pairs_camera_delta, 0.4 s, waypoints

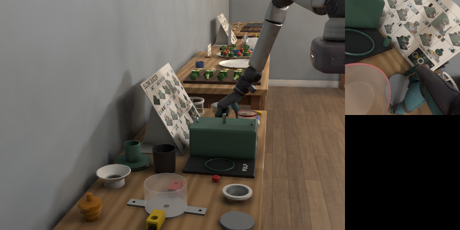R 238 33 1809, 3 95 31, -100 5 -8, 58, tips 15 -3 124, 15 94 126, 6 44 69, -10 40 61, -21 40 55. Base. Camera 603, -3 -95 -30

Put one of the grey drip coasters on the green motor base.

position x=-6 y=-69 z=-52 rotation rx=+0.1 ry=+1.2 rz=+0.4 grip=-15 thumb thumb_x=+0 thumb_y=+16 thumb_z=+2 index index_x=+1 index_y=-16 index_z=+1 middle middle_x=+0 middle_y=+0 middle_z=-3 ring ring_x=+0 ring_y=+1 ring_z=-4 little little_x=+0 little_y=+1 little_z=-2 | base forward=+0 left=+0 turn_left=+0.0
